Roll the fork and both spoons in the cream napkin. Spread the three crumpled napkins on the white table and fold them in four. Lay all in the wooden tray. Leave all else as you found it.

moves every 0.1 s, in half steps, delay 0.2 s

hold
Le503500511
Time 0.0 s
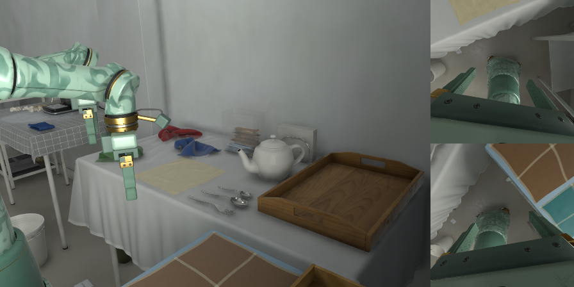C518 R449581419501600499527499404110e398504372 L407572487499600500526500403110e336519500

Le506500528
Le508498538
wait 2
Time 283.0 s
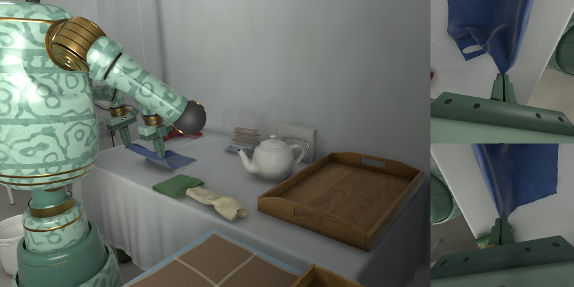C518 R445609539508599509569488572002e478557473 L403610577508599509432512428002e335554605

R478540476493500507500 L478540476493502507500
R480536481493500507500 L481536479492500506500
R481532482494500506500 L484532482492500506500
R486524486496502504500 L487526488494500506500
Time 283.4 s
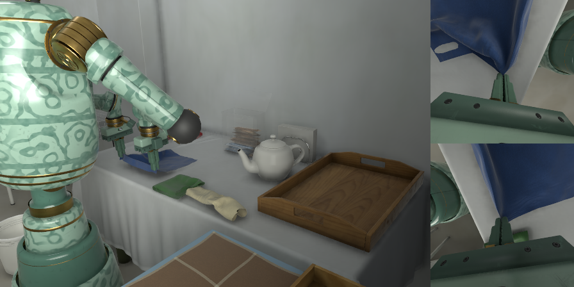C518 R439618533503600503569496572002e474561469 L398619571503600504431505428002e332558602

R491518489496500504500 L490518490
R497508494 L494508494499500501500
hold
hold
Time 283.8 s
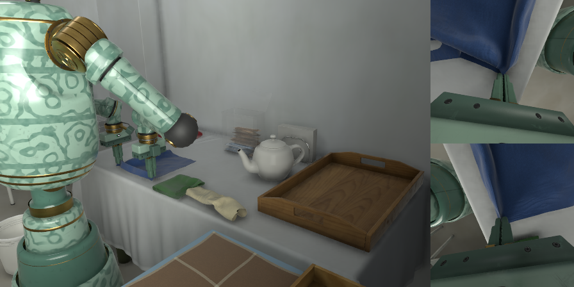C518 R437623531500600500569500572002e472564468 L396624569500600501431500428002e331560600

hold
R499504499 L500504500
R499508499 L497508500
R499510499 L496510499
R497508497500500500510 L496510499500500500510
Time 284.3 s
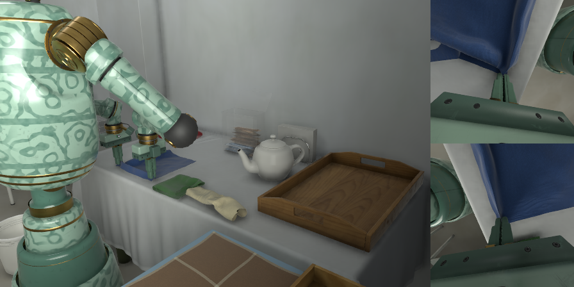C518 R437624531500600500569500572002e472564468 L396624569500600500431500428002e331560600

R496504496500500500507 L497506497500500500507
R494502494500500500505 L496502493500500500505
R493500493 L493502493
R491500492500500500516 L491502492500500500512
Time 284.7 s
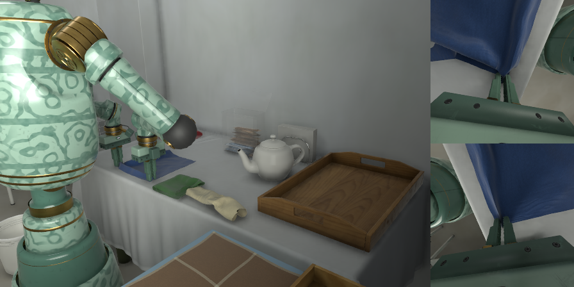C518 R436625530500600500569500572008e471564468 L395626568500600500431500428008e331561599

R491500492 L490502490
R493500490500500500508 L488502489500500500509
R493500490 L490502490
R491500492500500500508 L491502492500500500508
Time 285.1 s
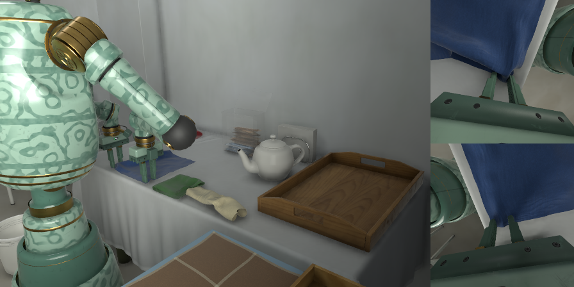C518 R435625528500600500569500572034e471565467 L394626567500600500431500428034e330561599

R493500493 L493502493
R496500496 L494502494
hold
hold
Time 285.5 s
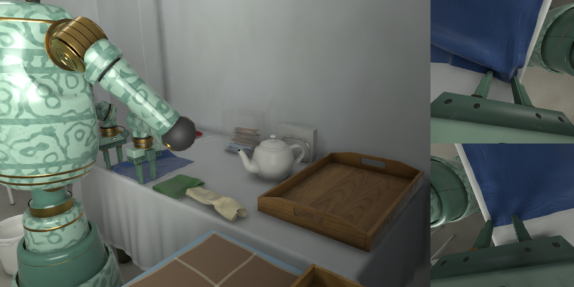C518 R433625527500600500569500572042e471565466 L392626565500600500431500428041e329561599

hold
R499490499500500500497 L499492499
R499478499500500500496 L499480499500500500497
R500470500 L501468501
R504466504 L502464504
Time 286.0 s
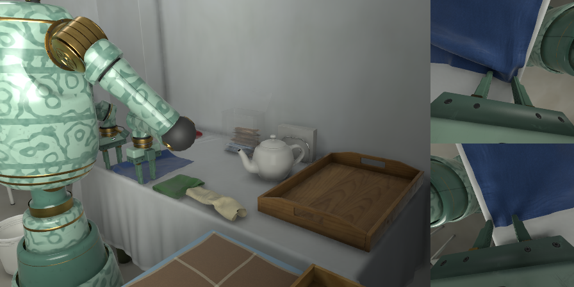C518 R433625527500600500569500572039e471565466 L392625565500600500431500428042e328561599

R513468515 L509466514500498500500
R526474528 L518472528500496500500
R543478547 L532476545500494500500
R557480562500500500496 L542478557500492500496
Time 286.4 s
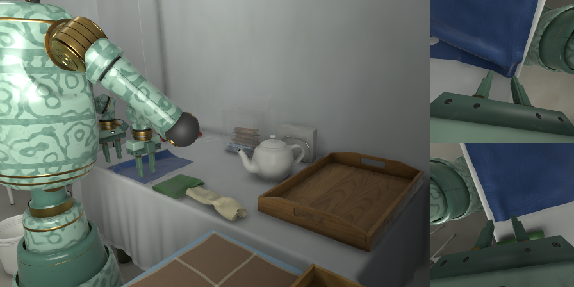C518 R434618528500600500569500572038e473562468 L393618566500600500431500427038e329558601

R561484569 L548480560500490500500
R561490569 L549486558500490500500
R557498568500500500500e492492543 L551496554500488500500
R555504567e487496543 L551504548500486500500
